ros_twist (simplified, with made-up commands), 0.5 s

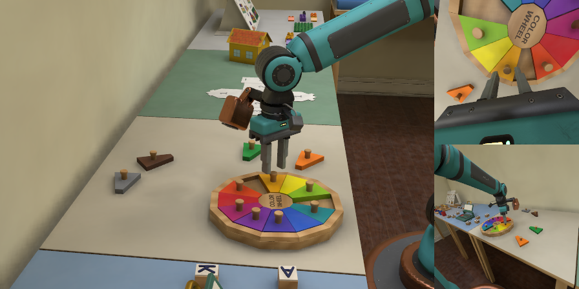R 471 274 71, 0 0 -100, 49 87 0, 34. Camera 117 1372 632, 37 -83 -41, -91 -41 0

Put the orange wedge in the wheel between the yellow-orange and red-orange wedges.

twist: {linear: {x: -0.033, y: -0.250, z: 0.016}, angular: {x: 0.00, y: 0.00, z: -0.05}}
gripper: {position: 0.034}
